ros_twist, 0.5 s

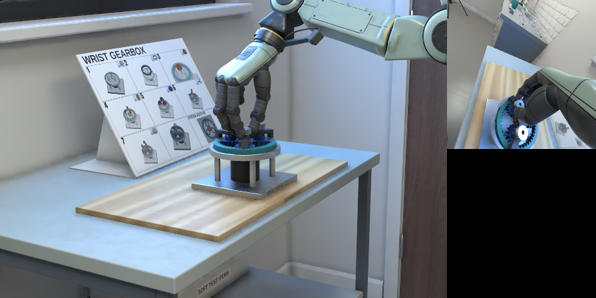R 456 148 143, -1 1 -100, 34 94 1, 16, tips 19 39 148, 31 74 150, 8 74 149, -13 49 74. Camera -421 1288 451, 62 -75 -24, -78 -63 -2

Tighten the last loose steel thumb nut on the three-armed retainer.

twist: {linear: {x: -0.002, y: 0.003, z: 0.000}, angular: {x: 0.01, y: -0.01, z: -1.24}}
gripper: {position: 0.001}
thumb: {thumb_x: 0.000, thumb_y: 0.002, thumb_z: 0.000}
index: {index_x: 0.002, index_y: -0.002, index_z: 0.000}
middle: {middle_x: 0.000, middle_y: -0.002, middle_z: 0.000}
ring: {ring_x: 0.000, ring_y: 0.002, ring_z: -0.005}
